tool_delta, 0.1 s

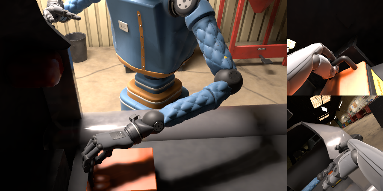R -298 310 917, 78 14 -60, -59 -11 -80, 96, tips 17 -13 122, 29 106 124, 6 107 125, -18 107 121. L -159 589 477, -53 78 -34, 72 62 30, 0, tips 17 -43 120, 24 -53 122, 6 -59 123, -15 -71 121. Camera 705, -1 58 81, 100 1 0

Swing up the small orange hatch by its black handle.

R500500500500500500500 L498495491502500499500t505475486i499512495m500506496r501507498
